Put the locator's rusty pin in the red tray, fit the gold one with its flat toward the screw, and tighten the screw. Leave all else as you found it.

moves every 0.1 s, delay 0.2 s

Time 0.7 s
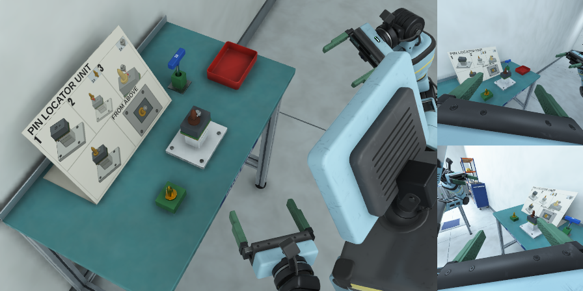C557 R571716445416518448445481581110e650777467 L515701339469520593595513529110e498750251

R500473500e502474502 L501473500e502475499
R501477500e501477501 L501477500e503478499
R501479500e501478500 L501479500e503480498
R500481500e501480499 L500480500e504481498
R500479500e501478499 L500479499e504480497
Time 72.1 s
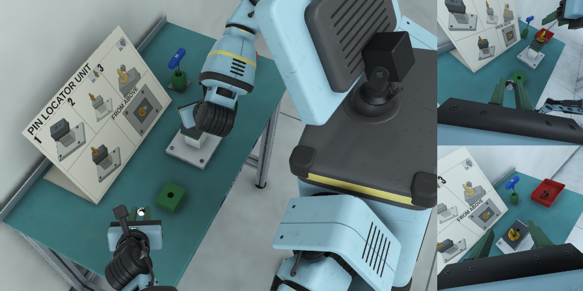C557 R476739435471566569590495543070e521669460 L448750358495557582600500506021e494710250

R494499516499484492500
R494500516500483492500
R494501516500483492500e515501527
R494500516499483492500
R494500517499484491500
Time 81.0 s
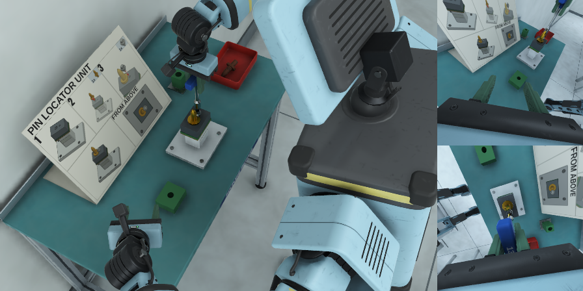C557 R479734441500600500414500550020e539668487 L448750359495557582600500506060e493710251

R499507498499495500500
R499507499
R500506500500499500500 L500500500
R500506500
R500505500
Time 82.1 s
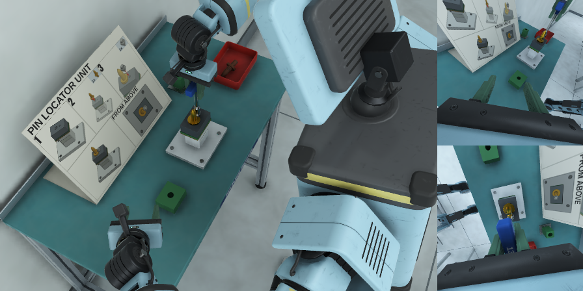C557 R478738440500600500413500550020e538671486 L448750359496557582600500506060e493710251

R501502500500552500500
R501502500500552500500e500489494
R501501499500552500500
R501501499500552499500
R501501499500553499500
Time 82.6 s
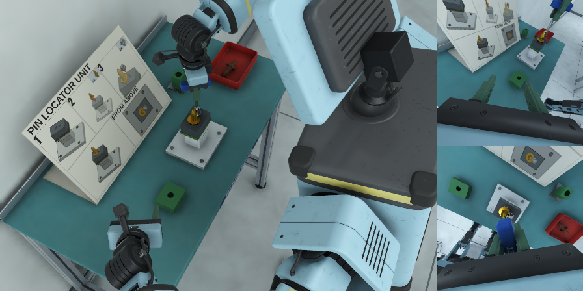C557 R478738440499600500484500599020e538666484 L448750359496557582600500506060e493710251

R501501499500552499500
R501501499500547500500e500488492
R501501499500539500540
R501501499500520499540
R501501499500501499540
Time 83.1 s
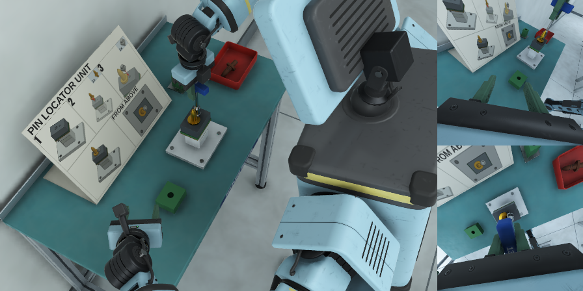C557 R478738440499600500570500571020e539660481 L448750359496557582600500506060e493710251

R500500500500484500540
R500500500500471500540
R500500500500459500529
R500500500499450500500
R500500500499445500500e500510506
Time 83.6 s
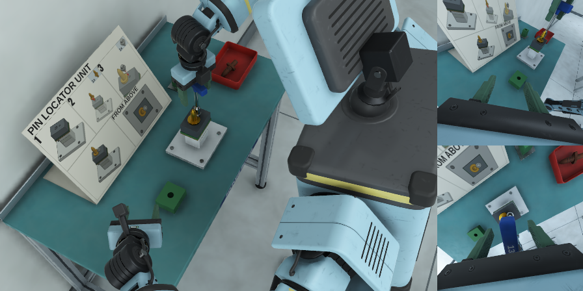C557 R478739440500600500566500575080e538661481 L448750359496557582600500506060e493710251

R500500500500444500500
R499500500500444500500
R500502500500444499500
R500500500499444500500
R500499500499444500500e500508504
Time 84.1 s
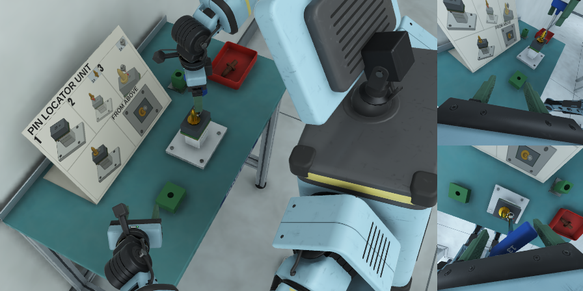C557 R478739440500600500474500597094e538667485 L448750359495557582600500506060e493710251

R500500500500444500500
R500500500500445500500
R500500500499444499500
R500500501499445499460e499507502
R500501500500449500460
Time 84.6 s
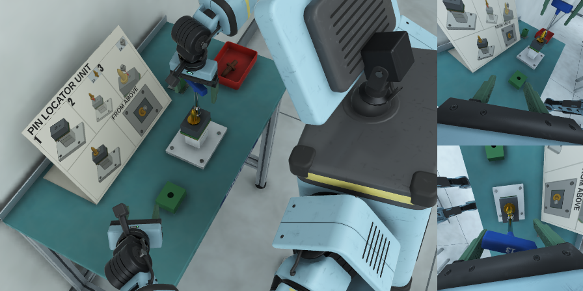C557 R478739440500600500401500515094e538674487 L448750359496557582600500506060e493710251

R500500500500455500460
R500500500500472500460
R500500500500493500460
R500500500500516500460
R500500500500534500460e500493498
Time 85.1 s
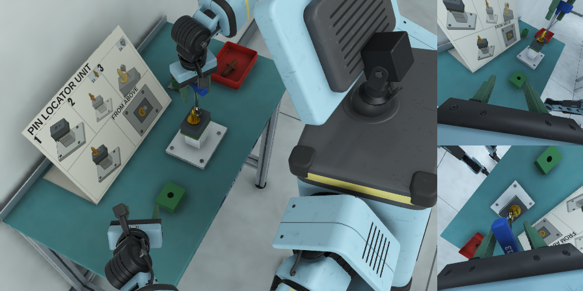C557 R478739440500600500416500446054e537676488 L448750359496557582600500506060e493710251

R500500500500547500460
R500500499500553500465
R500500500500556500500e500491496
R500500500501557500500
R500500500501557500500
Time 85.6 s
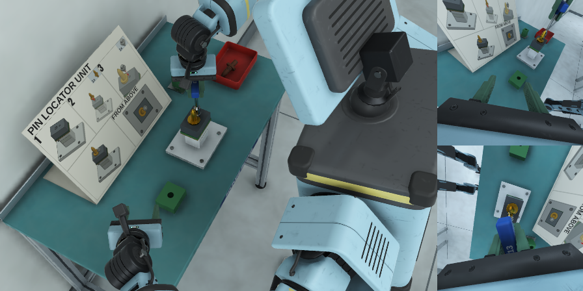C557 R478739440500600500400500506020e538673488 L448750359496557582600500506060e493710251

R500500500500556500500e501490496
R500500500500556500500
R500500500501556500500
R501500500501556500500
R501501500501557500500e501486493
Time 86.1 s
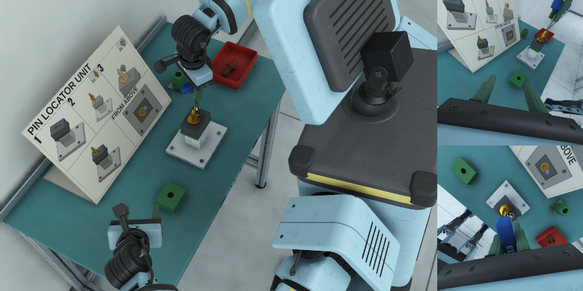C557 R478739440500600499456501590020e538668485 L448750359495557582600500506060e493710251

R501501500500556500500
R500501500500555499500
R500501499501551499500
R501501499501543499500
R501501500500525500500
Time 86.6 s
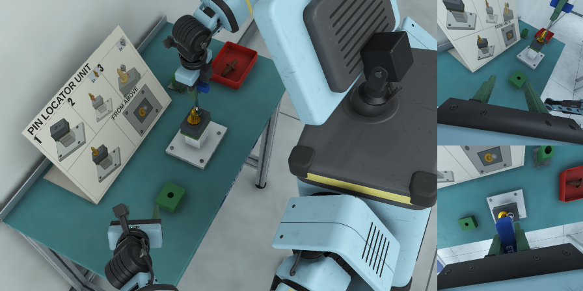C557 R478739440499600500555501584020e539662482 L448750359496557582600500506060e493710251

hold
hold
R500501500500500499500
hold
hold
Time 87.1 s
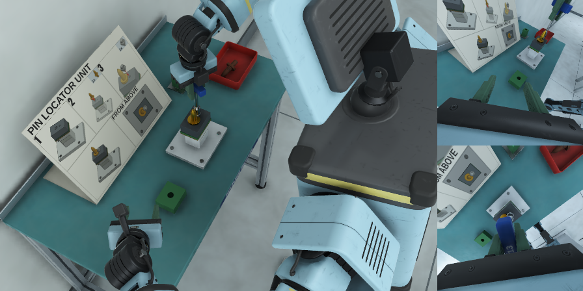C557 R478739440499600500583500555020e539660481 L448750359496557582600500506060e493710251

R501501500500497500540
R501501500500492500540
R500500500499482499540
R499499500499471499540
R499500500500458500540e499506503
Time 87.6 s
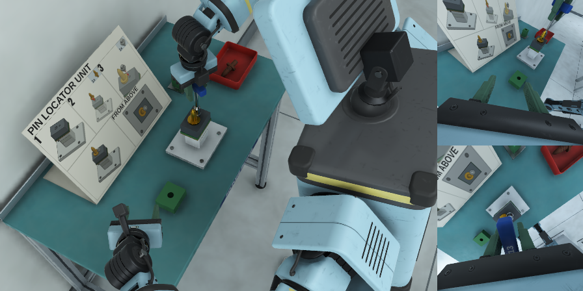C557 R478739440500600500581500559038e539660481 L448750359496557582600500506060e493710251

R500500500500449500528
R500500499499445500500
R500500500499444500500
R500500500499444500500
R500500500500445500500e500508504
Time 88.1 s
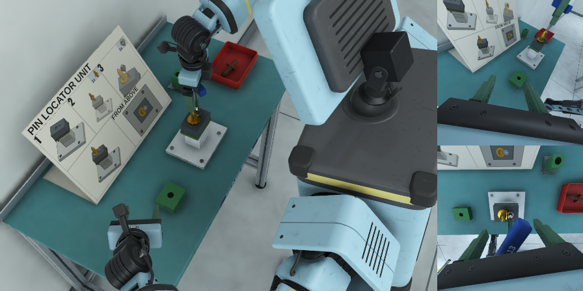C557 R478739440500600500515500599095e538665484 L448750359495557582600500506060e493710251

R500500500500444500500
R500500500500444500500
R500501500499444500500
R499500500499444500500e499508503
R500500500500445500500
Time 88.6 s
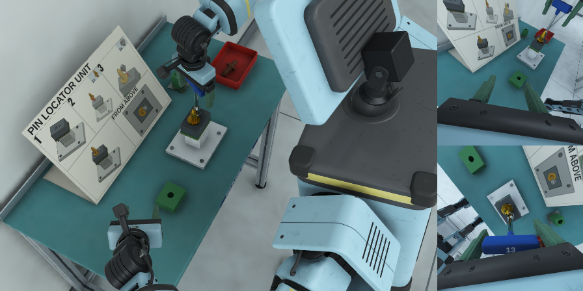C557 R478739440500600500422500563095e538671486 L448750359496557582600500506060e493710251

R500500500500445500460
R500500500500448500460
R500500500500455500460e499503500
R500500500500473499460
R500500500500493500460
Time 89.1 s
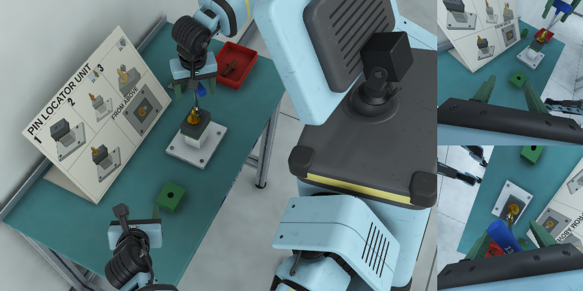C557 R478739440500600500406500466072e538676488 L448750359496557582600500506060e493710251

R500501499500516500460
R500500500500534500471
R500500500500547500500
R500500500500554500500
R500500500500556500500e501490497
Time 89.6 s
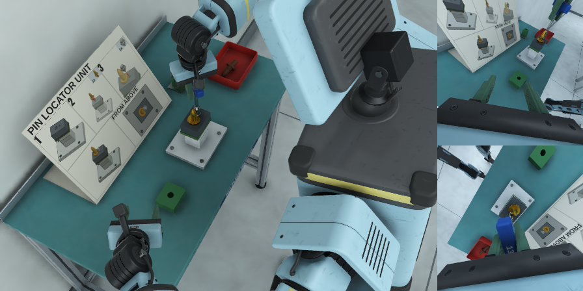C557 R478739440500600500406500467020e537675488 L448750359496557582600500506060e493710251

R500500500500556500500
R500500500501556500500
R500500500501556500500e500490495
R500500500500556500500
R500500500500557500500
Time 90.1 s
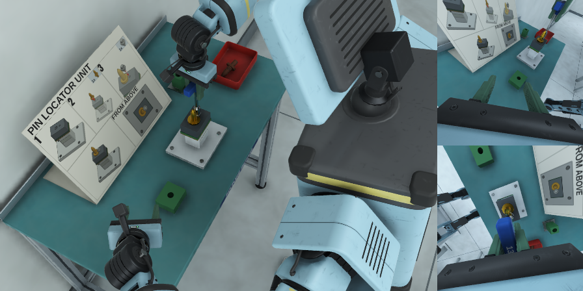C557 R478739440500600500423500564020e538671486 L448750359496557582600500506060e493710251

R501500499501557500500e500488494
R501500499501557500500
R501500500500556500500
R500500500500555500500e501488493
R500500500500550499500
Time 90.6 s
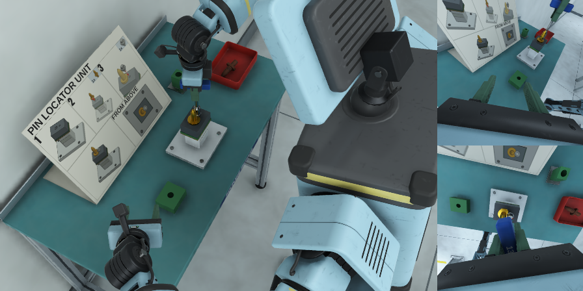C557 R478739440500600500517500599020e538665484 L448750359496557582600499506060e493710251

R500500499500542499540
R501500499500522500540
R500500500500502500540
R500500501500484500540
R500500501500471500540
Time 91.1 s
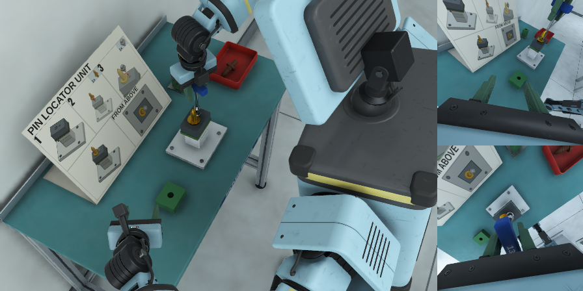C557 R478739440500600500581500558047e539661481 L448750359496557582600500506060e493710251

R500500500500458500500e499507504
R500500499500449500500
R500500500500445500500
R500499500499444500500
R500501500499444499500e499510504
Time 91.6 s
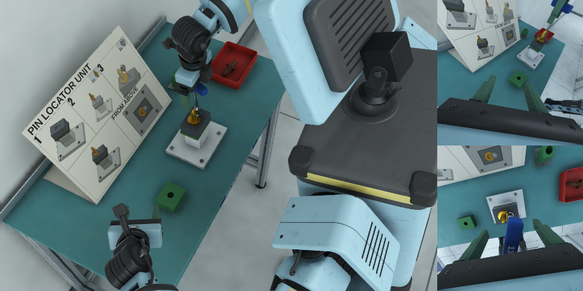C557 R478739440500600500535500594094e538664483 L448750359496557582600499506060e493710251

R499501500500444500500
R499500500500445500500
R500501500499445499500
R500499500499444500500
R500500500500444500500e500506503
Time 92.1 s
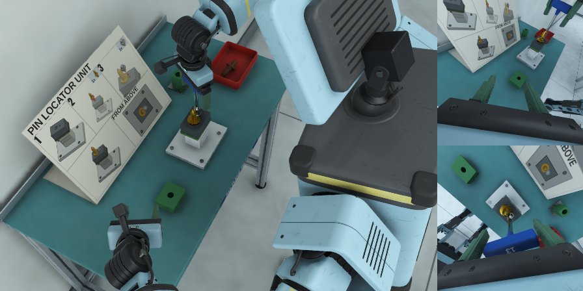C557 R478739440500600500437500577094e538670486 L448750359496557582600500506060e493710251

R500500500500444500500
R500500499499445500460
R500500500499449500460
R500500501500456500460e500504501
R500500500500472500460
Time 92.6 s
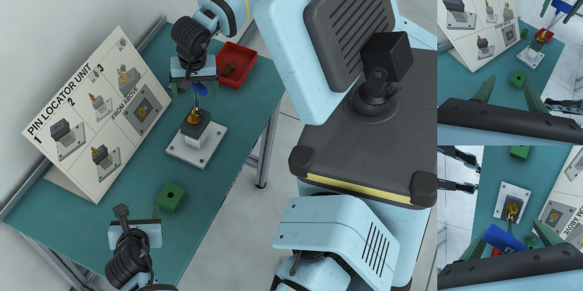C557 R478739440500600500401500484091e537675488 L448750359496557582600500506060e493710251

R500499499500493500460
R500501500500516500460
R500500500500534500466
R500500500500547500500
R500500500501554500500e500489496
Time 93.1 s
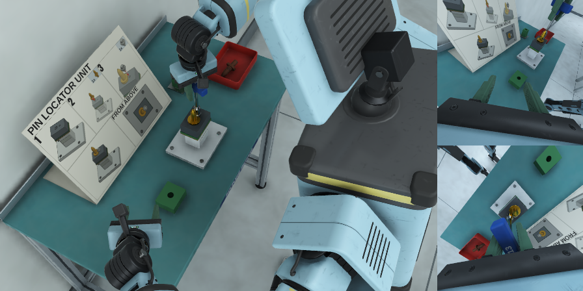C557 R478739440500600500411500453021e537676488 L448750359496557582600500506060e493710251

R500500500501556500500
R500500500500556500500
R500500500500556500500
R500500500500556500500e500489495
R501500500501556500500
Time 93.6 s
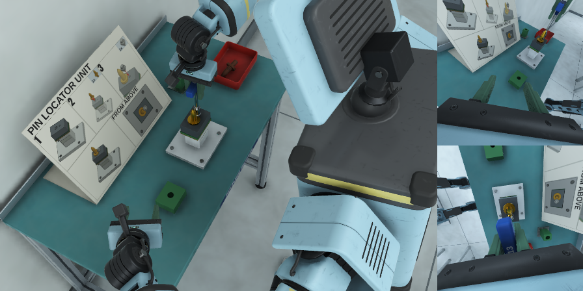C557 R478739440500600500411500546020e538672487 L448750359496557582600500506060e493710251

R501500500501557500500
R501500500501556500500
R501500500500556500500e500488493
R501500500500556499500
R500501499500555499500
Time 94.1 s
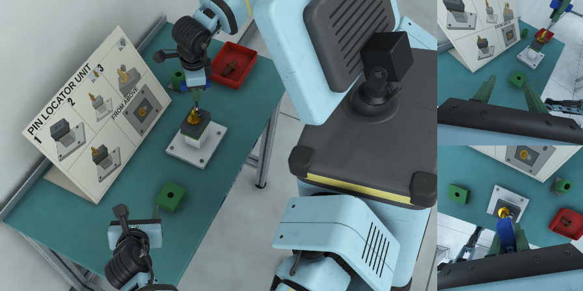C557 R478739440499600500496500600020e538667485 L448750359496557582600500506060e493710251

R500501499500550499500
R501501499500542500500e500489493
R501501499500525500500
R500501499500510499500
hold
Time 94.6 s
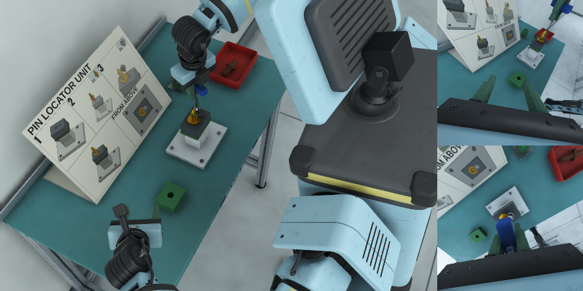C557 R478739440500600500578500562020e539661481 L448750359496557582600500506060e493710251

hold
R501501500500496500540
R501501500500492500540
R500500500499482500540
R499499500499471500540
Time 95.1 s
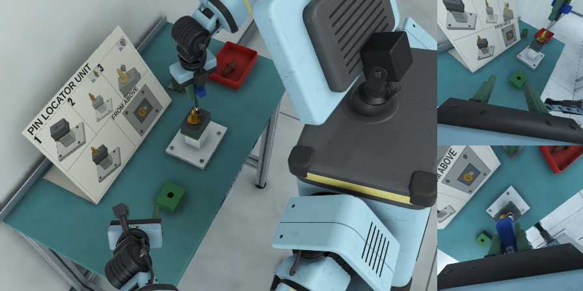C557 R478739440500600501582500558034e538660481 L448750359496557582600500506060e493710251

R500500500500458500539
R500500500500449500500
R500500500499445500500
R499500500499444500500e500509505
R500500500500444500500
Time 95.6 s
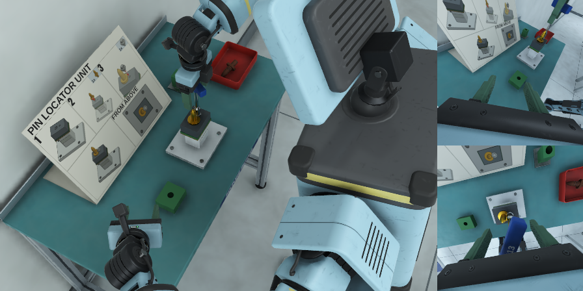C557 R478739440500600500535500594088e538665484 L448750359496557582600500506060e493710251

R500500499500444500500
R500501500500444500500
R500500500500444500500
R500500500500444500500e500507503
R500500500499444499500
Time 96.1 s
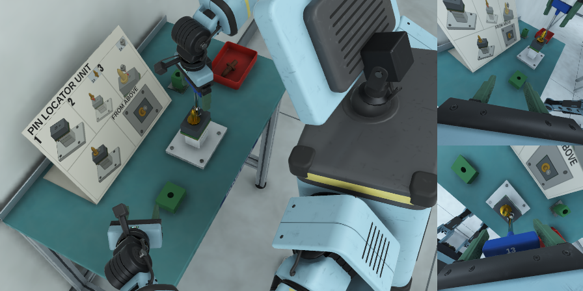C557 R478739440500600500429500570094e538672487 L448750359496557582600500506060e493710251

R500500500499444499500
R500501500500445500460
R500500500500448500460e500505502
R500500500500455500460
R500500500500473500460
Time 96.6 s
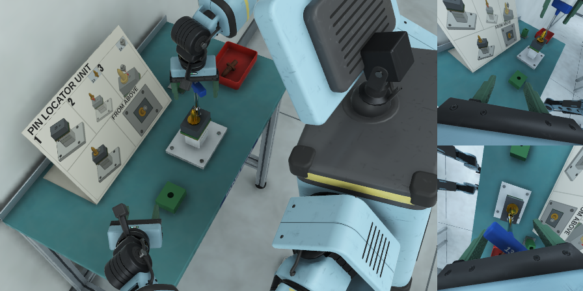C557 R478739440500600500403500475080e537676488 L448750359496557582600500506060e493710251

R500500500500493500460
R500500500500516500460
R500500500500534500470
R500500500500547500500e500492497
R500500500500553500500
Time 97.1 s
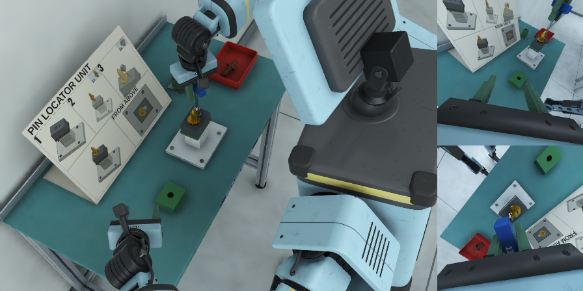C557 R478739440500600500408500460020e537676488 L448750359496557582600500506060e493710251

R500500500500556500500
R500500500501557500500e500490496
R500500500501556500500
R500500500500556500500
R500500500500556500500e501490496
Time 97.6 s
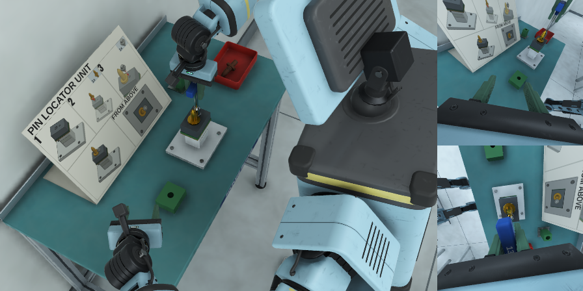C557 R478739440500600500411500546020e538672487 L448750359496557582600500506060e493710251

R500500500501556500500
R500500499501557500500
R501500500501556500500e500489494
R501500500500556500500
R501500500500555500500
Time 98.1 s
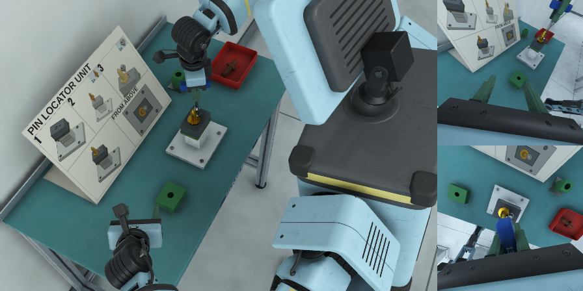C557 R478739440500600500506500600020e538666484 L448750359496557582600500506060e493710251

R500500499500550499500e500488492
R500500499500542499540
R500500499500523500540
R500500500500502500540
R500500501500484500540
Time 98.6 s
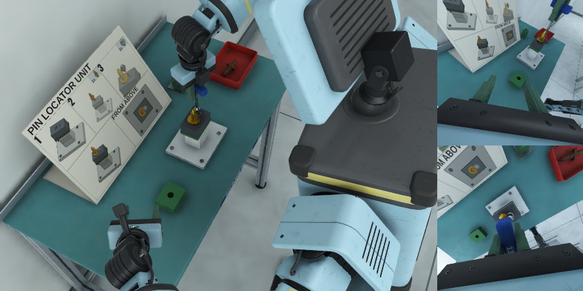C557 R478739440500600500578500562024e538661481 L448750359495557582600500506060e493710251

R500500501500471500540
R500500500500458500528
R500500500500449499500
R500500500500445500500
R500500500499444500500e500509505
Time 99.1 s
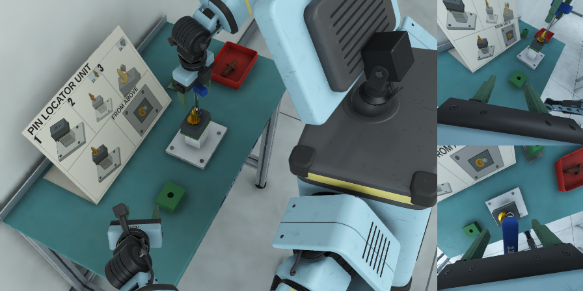C557 R478739440500600500553500585095e538664483 L448750359496557582600500506060e493710251

R500500500499444500500
R499500500499445500500
R500501500500444500500
R500500500500444500500
R500500500500444500500e499506502
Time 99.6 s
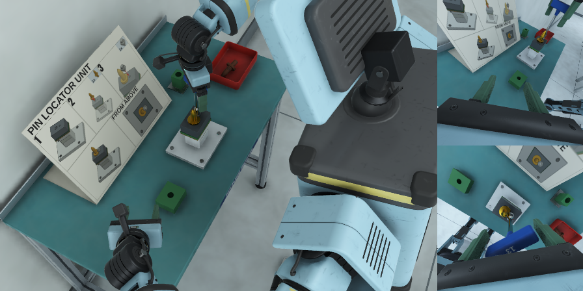C557 R478739440500600500454500589095e538670486 L448750359496557582600500506060e493710251

R500500500500445500500
R500500500500444499500
R500500500499445499460
R500500500499448500460
R500500500500455500460e500504501
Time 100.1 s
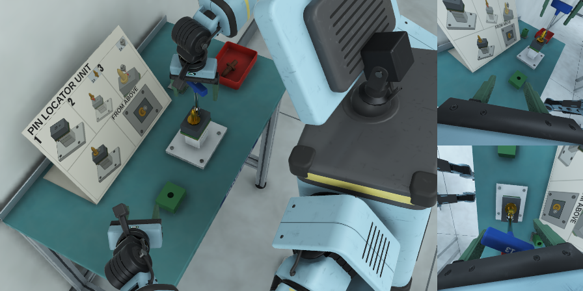C557 R478739440500600500400500505095e537674488 L448750359496557582600500506060e493710251

R500500500500473500460
R500500500500494500460
R500501500500516500460
R500500500500534500470
R500500500500547500500e500492498
